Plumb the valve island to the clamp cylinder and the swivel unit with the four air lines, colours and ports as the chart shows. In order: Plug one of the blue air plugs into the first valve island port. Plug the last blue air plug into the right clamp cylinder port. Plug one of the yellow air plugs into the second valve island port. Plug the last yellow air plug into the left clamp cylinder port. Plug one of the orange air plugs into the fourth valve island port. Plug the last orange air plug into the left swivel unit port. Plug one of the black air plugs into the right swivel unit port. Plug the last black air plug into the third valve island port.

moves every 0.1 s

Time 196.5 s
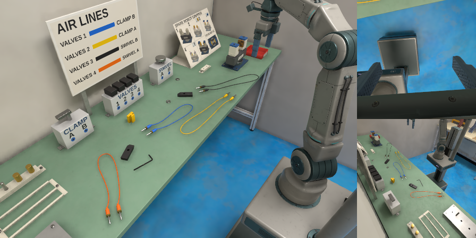C542 R589613481500600500567501574110e613572398

hold
B504500501
B515500505
B529500509
B543501514
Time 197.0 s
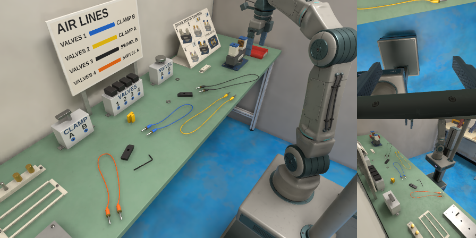C542 R581613486500600500566501575110e608572402

B552501517
B558501518
B560501518
B558501518
B551501516
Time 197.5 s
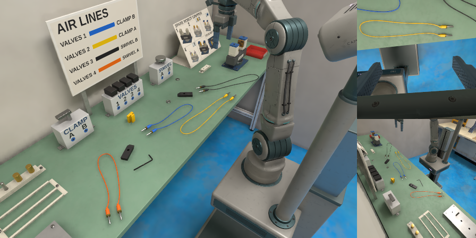C542 R549614502500600499560501580110e582572420

B541501512
B529500508
B514500503
hold
hold
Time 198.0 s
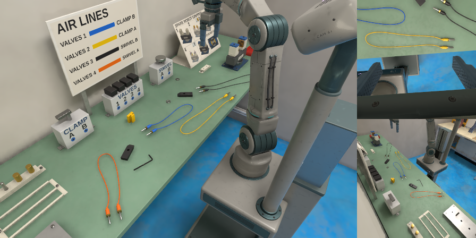C542 R539613507500600500559500581110e571572427

hold
hold
hold
R494504498
R485510496500499501491
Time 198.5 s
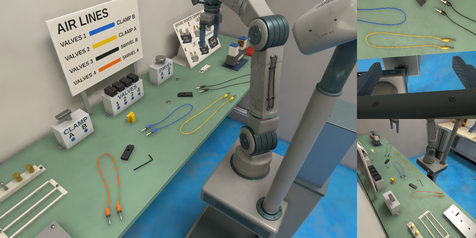C542 R537615507500600500558501581107e571572427

R472518492501499501500
R462525488502499501494
R455529485502498502500
R454531484501498502494
R454531483501498502500
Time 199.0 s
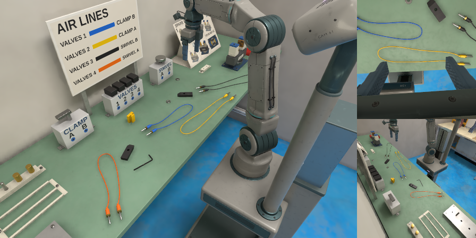C542 R515629499497600502556500583089e568572426

R454532482501498502494
R455532481501498502500
R455531480501498502495
R455531480501499502500
R455531479501499502494
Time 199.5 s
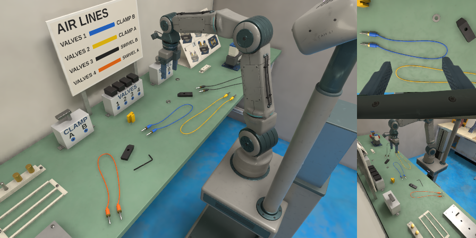C542 R490647489494600504554500584072e560574429

R456532479501498502500
R456532478501498503494
R456532479
R456531480502499502494
R456531480502498502500
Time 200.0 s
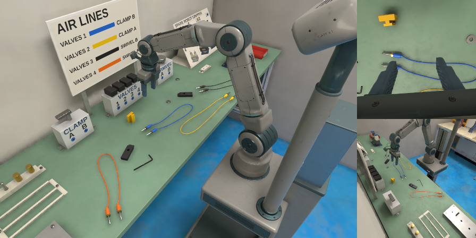C542 R466664478491599506551500586060e548579434

R458529481501498503495
R463525484501498502500
R471520488501499502500
R480514491
R488508495500499501500
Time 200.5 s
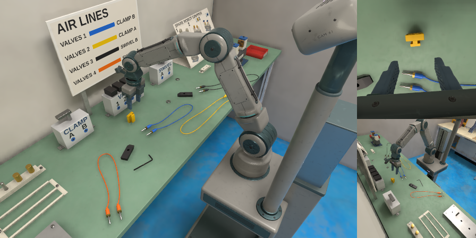C542 R450676470488599507549500587055e535586437

R495503498
R499501499500500501503
hold
R501500500500500500500
hold
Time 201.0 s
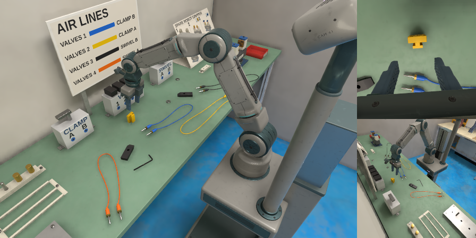C542 R449676470488599507549500587057e534587437

R500499500500500500503
R500499500500500500496
R500500500
hold
hold
R497508503
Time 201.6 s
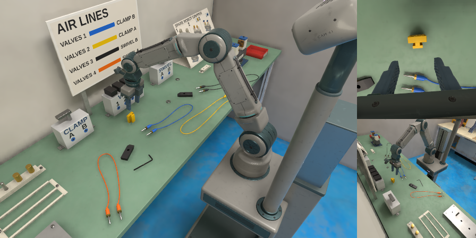C542 R449676470488599507549500587054e534587437

R492518506500501500500
R488529508500502500500
R486535509500503500500
R488535508
R492531505
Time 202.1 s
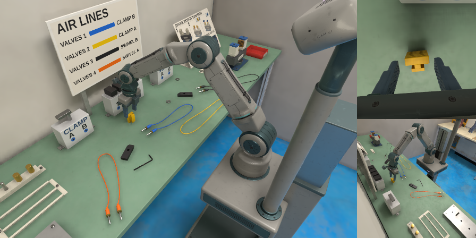C542 R443693474488599507552500585054e525595442

R496522503
R499515501
R500508500
R500502500
hold
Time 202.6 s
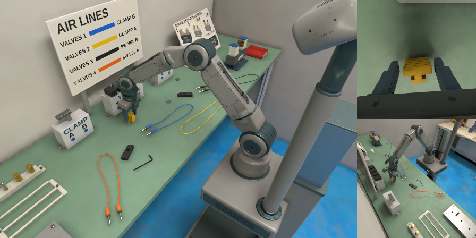C542 R442699475488599507552500585054e522598444

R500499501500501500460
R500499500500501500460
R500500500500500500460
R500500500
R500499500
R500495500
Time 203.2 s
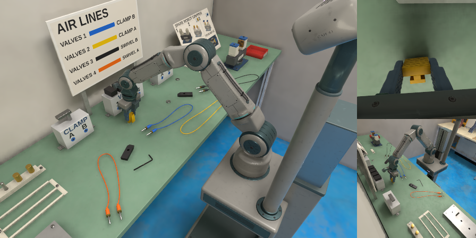C542 R442699475488599507552500585039e522598443

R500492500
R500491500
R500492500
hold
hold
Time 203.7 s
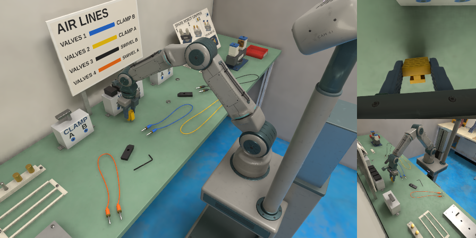C542 R442695475488599507552500585040e523597443

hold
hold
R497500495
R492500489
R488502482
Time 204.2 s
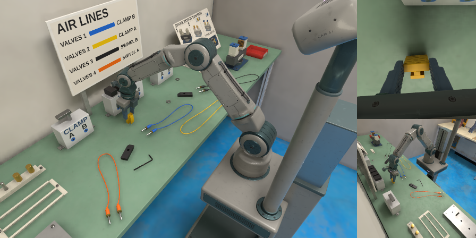C542 R441695472488599507552500585038e522597442

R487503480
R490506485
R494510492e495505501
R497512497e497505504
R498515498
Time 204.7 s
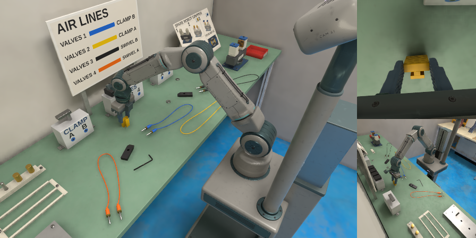C542 R437695467488599508552500585039e519598440

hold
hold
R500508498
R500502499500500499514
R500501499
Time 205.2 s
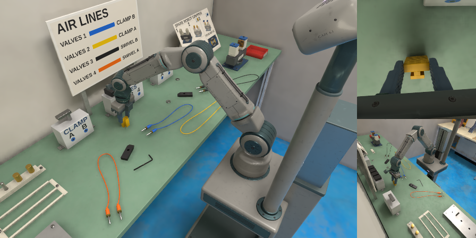C542 R436695467488599508553500585040e519598440

hold
hold
R501498500
R502492500
R505484499500499501497
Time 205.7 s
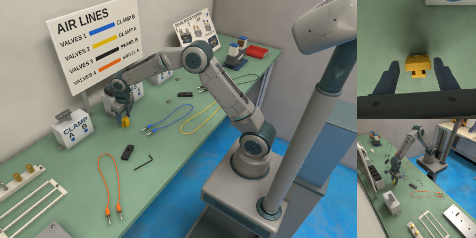C542 R437694466489599508552500585052e520598439

R510476498500493502507
R516472496501485502505
R519478498501478503500
R519488498501474504496
R520495499501473504500
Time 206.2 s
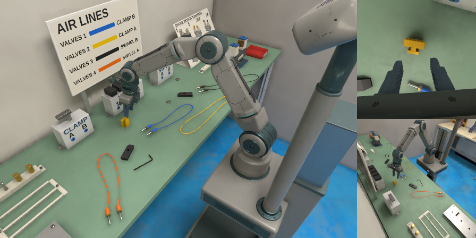C542 R445683465481598504524500597042e533588440

R520496498501472505496
R521497498500472505500
R522499499499472504496
R522501499499472504500
R523502498498472505496
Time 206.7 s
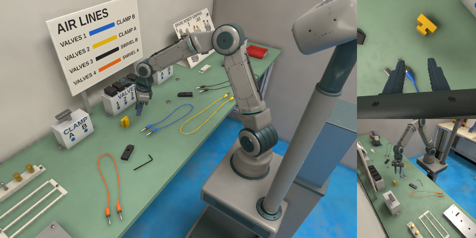C542 R456682464473596492472500596034e547584446

R523503498498473504500
R522504498497474504500e522506522
R519504497497477503500e519507522
R516503499498482502497
R511502499499488501500
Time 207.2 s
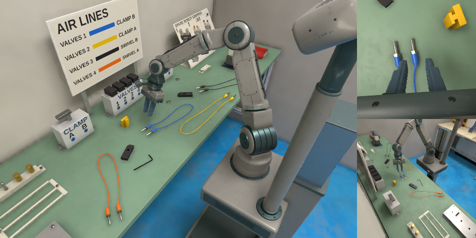C542 R467683463473593476434500575027e558586456

R507502499499493501500
R504501499499496500500
hold
R499500500500500500500
hold
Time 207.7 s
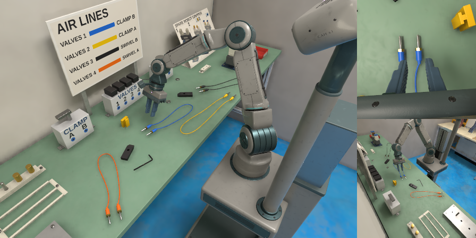C542 R469684463474593473428500570027e559587457

R500501500
R499507500
R498515499500501500500
R496524498
R494529497500501500500
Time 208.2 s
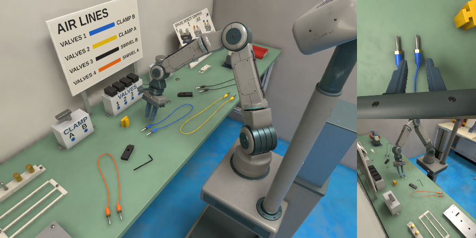C542 R468691462473593473429500571027e557589460

R495530497500501500500
R496525497500501500500
R497518498
R498512498
R500506499
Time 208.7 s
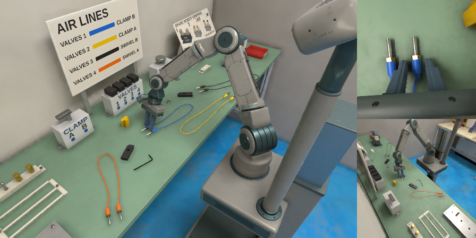C542 R466702461473593473430500571027e551595464

hold
hold
R499500500500500500473
hold
R500500500
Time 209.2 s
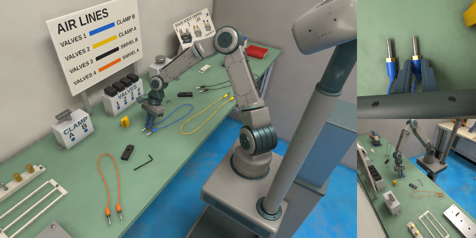C542 R466702461473593474430500571013e551595464

hold
R500498501
R500491502
R500482505
R494477514
R487478521
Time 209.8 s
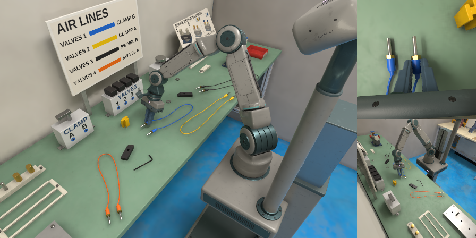C542 R465696464473593474430500571012e552593463

R486485518
R490491511
R495496506
hold
hold
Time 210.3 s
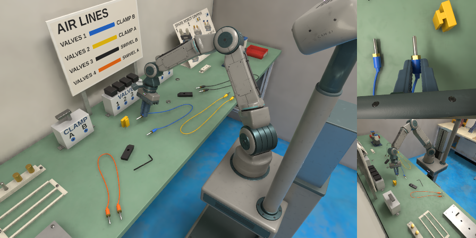C542 R460691470473593473430500571012e551595464

hold
R499496500500504500500
R498491500500509500500
R497484500500517500500
R495478501501524500500
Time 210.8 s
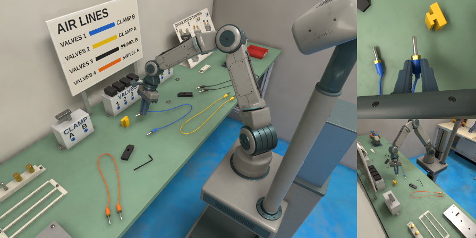C542 R459686470469593479445500583012e552591460

R493477502501527500500
R492479502500528500500
R492482503500529500500
R492485502500529500500
R491491501500529500500
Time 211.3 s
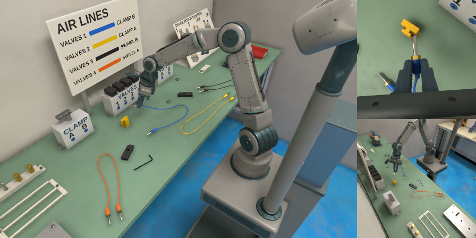C542 R455677471463593498495500600012e550582445

R490497502500529500500
R488505502500529500500
R487513502500529500500
R484520503500528500500
R482525505500525500500
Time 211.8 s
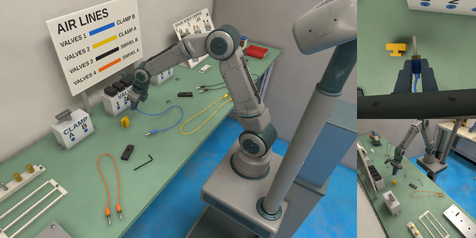C542 R448683472468593516547501588012e539583435

R481527508500518500500
R483526510500511500500
R488519509
R492511505501501500500
R496505503
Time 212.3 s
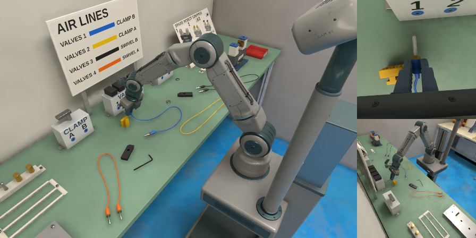C542 R441693476471593521559500581012e527590436

R499502501500500500500
hold
hold
hold
hold
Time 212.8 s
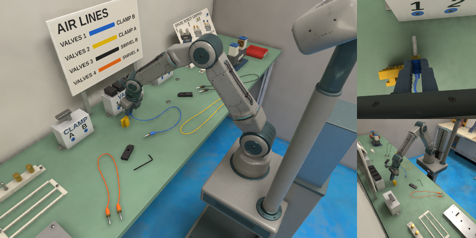C542 R441694477471593521559500581012e526591436

hold
hold
hold
hold
hold
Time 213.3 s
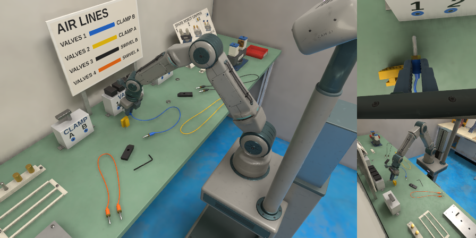C542 R441694477471593521559500581012e526591436

hold
hold
hold
hold
hold
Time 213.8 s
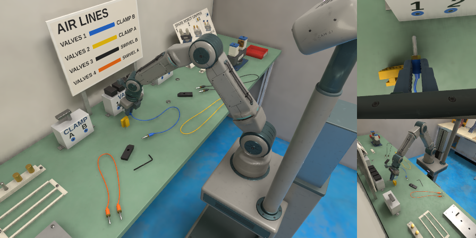C542 R441694477471593521559500581012e526591436

hold
hold
hold
hold
hold
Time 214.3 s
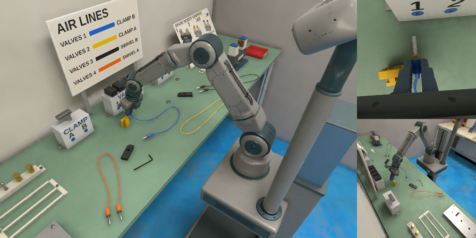C542 R441694477471593521559500581012e526591436

hold
hold
hold
hold
hold
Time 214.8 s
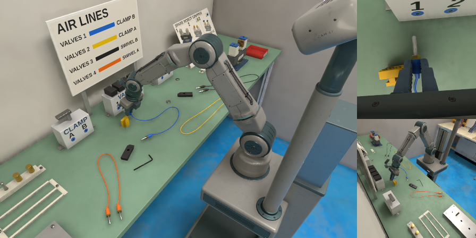C542 R441694477471593521559500581012e526591436

hold
hold
hold
hold
hold
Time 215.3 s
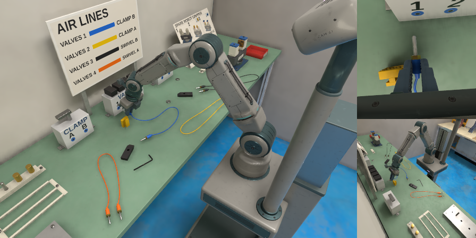C542 R441694477471593521559500581012e526591436

hold
hold
hold
hold
hold
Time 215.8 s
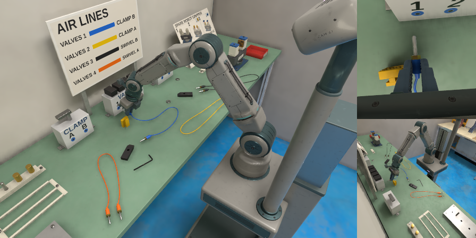C542 R441694477471593521559500581012e526591436

hold
hold
hold
hold
hold
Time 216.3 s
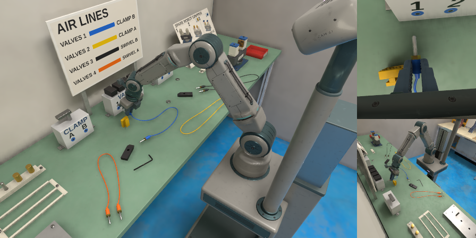C542 R441694477471593521559500581012e526591436

hold
hold
hold
hold
hold
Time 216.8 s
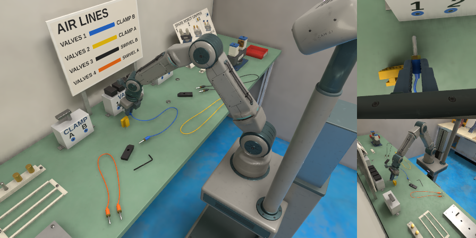C542 R441694477471593521559500581012e526591436

hold
hold
hold
hold
hold
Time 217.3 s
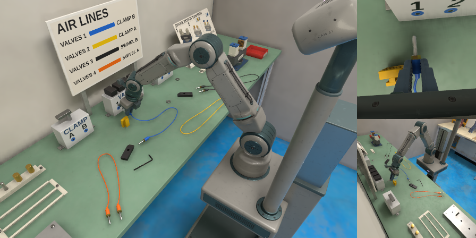C542 R441694477471593521559500581012e526591436

hold
R499501501
R498502503
R498503504
R498502503499500499500
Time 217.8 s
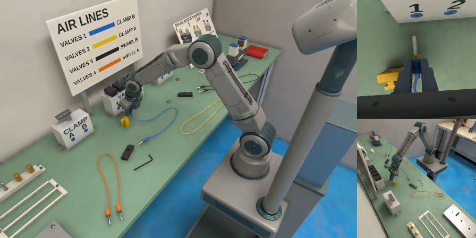C542 R440695478471594521559500581012e526592437

hold
R500500501500500500500
hold
R500500500
hold
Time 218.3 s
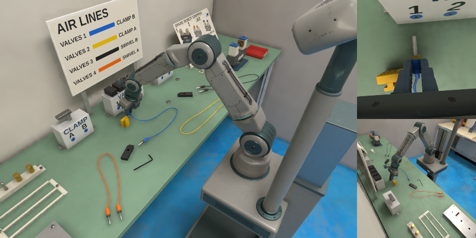C542 R440695478472594520559500581012e525592437

hold
hold
hold
hold
hold
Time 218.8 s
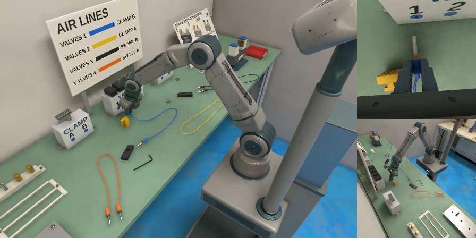C542 R440695478472594520559500581012e525592437

hold
hold
hold
hold
hold
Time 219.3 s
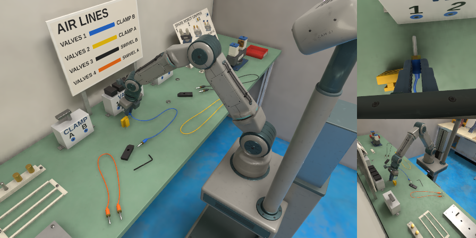C542 R440695478472594520559500581012e525592437

hold
hold
hold
hold
hold
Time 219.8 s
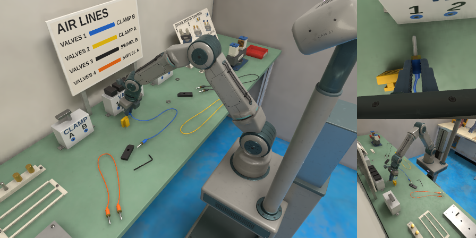C542 R440695478472594520559500581012e525592437

hold
hold
hold
hold
hold
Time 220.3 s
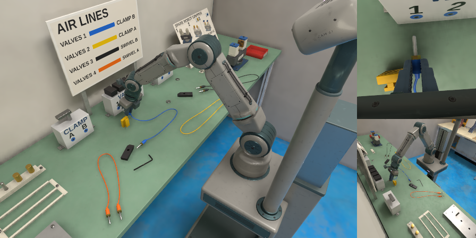C542 R440695478472594520559500581012e525592437

hold
hold
hold
hold
hold
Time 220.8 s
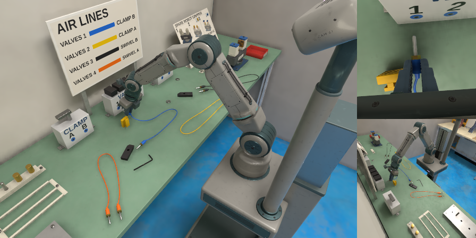C542 R440695478472594520559500581012e525592437

hold
hold
hold
hold
hold
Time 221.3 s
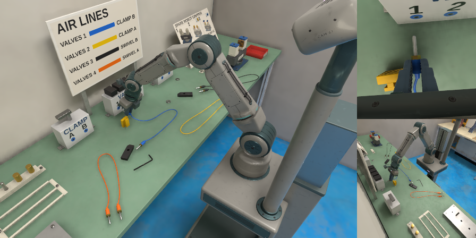C542 R440695478472594520559500581012e525592437

hold
hold
hold
R496501504
R492502509
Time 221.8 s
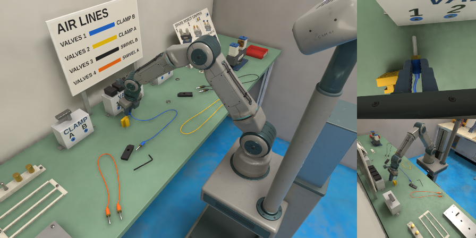C542 R438695479472594520559500581012e525593438

R490502512
R489501512
R489500511
R489500509
R489500508
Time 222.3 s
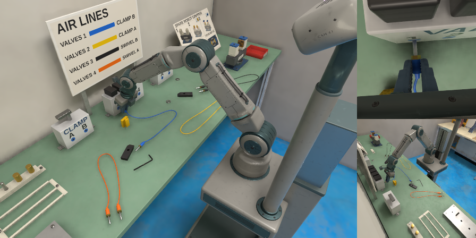C542 R433696485472594520559500581012e521598442

R489499508
R488499508
R488499508
R487499509
R487499509
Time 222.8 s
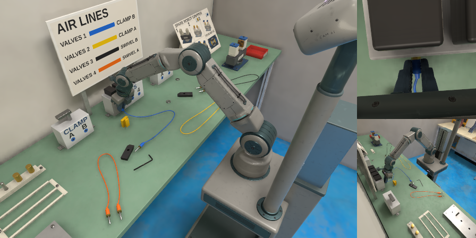C542 R429696488473594520559500581012e517602444

R490499507
hold
R495499504
R497499502
R500499500
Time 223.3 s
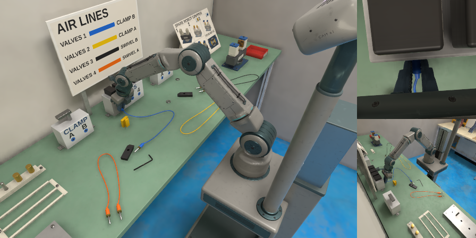C542 R429696488473594520559500581012e517602444

R501499499
hold
R501499499
hold
hold
